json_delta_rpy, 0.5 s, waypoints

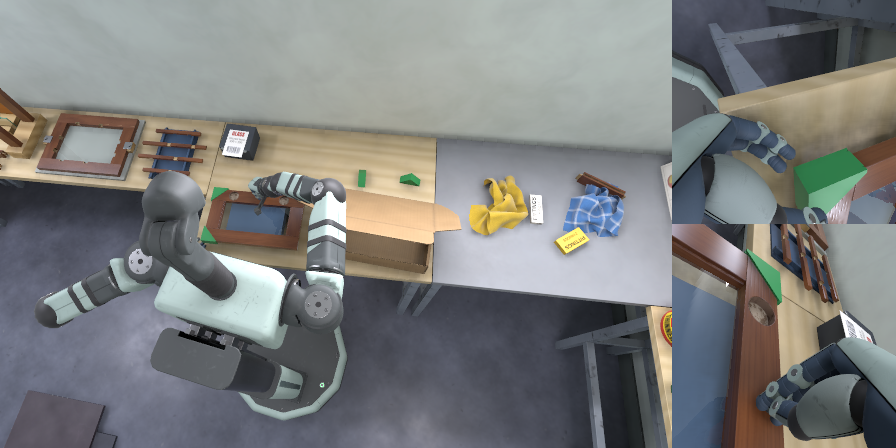R 463 163 71, 0 1 -100, 43 90 1, 0, tips 13 42 101, 20 38 104, 3 38 103, -9 36 47. L 245 315 52, 80 -60 -1, 0 -2 100, 43, tips 13 -11 104, 19 -68 105, 5 -65 105, -8 -34 51. Base. Camera -86 -335 1397, 36 14 -92, 28 -96 -4

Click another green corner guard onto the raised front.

{"right": {"position": {"x": 0.4, "y": 0.0, "z": 47.5}, "rotation": {"roll": -0.1, "pitch": 0.0, "yaw": -0.5}, "thumb": {"thumb_x": 2.0, "thumb_y": 12.0, "thumb_z": -6.0}, "index": {"index_x": -3.6, "index_y": -5.7, "index_z": -3.0}, "middle": {"middle_x": 1.2, "middle_y": -5.5, "middle_z": -3.2}, "ring": {"ring_x": 0.0, "ring_y": 0.0, "ring_z": -0.1}}, "left": {"position": {"x": -17.9, "y": 12.2, "z": 51.5}, "rotation": {"roll": 0.1, "pitch": 0.1, "yaw": 0.1}, "grip": 0.55, "thumb": {"thumb_x": 0.1, "thumb_y": 0.0, "thumb_z": 0.0}, "index": {"index_x": 1.0, "index_y": -0.6, "index_z": 0.0}, "middle": {"middle_x": -0.2, "middle_y": -2.3, "middle_z": 0.0}, "ring": {"ring_x": 0.0, "ring_y": 0.0, "ring_z": 4.0}}}
